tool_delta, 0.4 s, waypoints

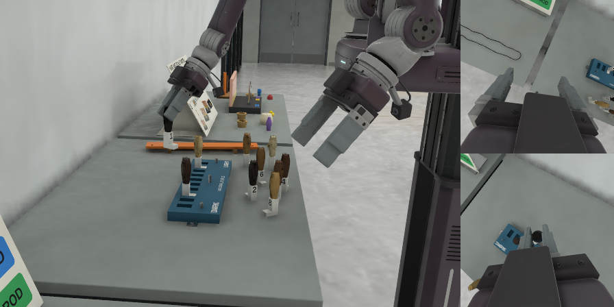R -151 259 1176, -51 76 -41, -63 0 77, 22. L 131 197 697, -61 79 -10, -18 -1 98, 94. Base. Camera 474, 1 29 96, 100 -3 0

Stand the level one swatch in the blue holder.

R530403523518500480490 L500500499500500500500 B500500500
